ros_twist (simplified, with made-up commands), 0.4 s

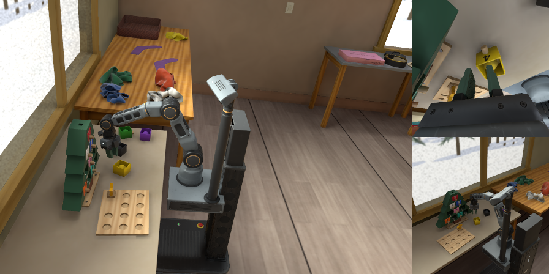R 500 23 110, -15 12 -98, -62 -78 0, 26. Base. Camera 221 1678 1261, -11 -85 -51, -99 5 13

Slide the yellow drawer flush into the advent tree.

twist: {linear: {x: 0.007, y: -0.030, z: 0.000}, angular: {x: -0.02, y: -0.05, z: 0.48}}
gripper: {position: 0.026}
cmd_vel: {linear: {x: 0.000, y: 0.000}, angular: {z: 0.000}}
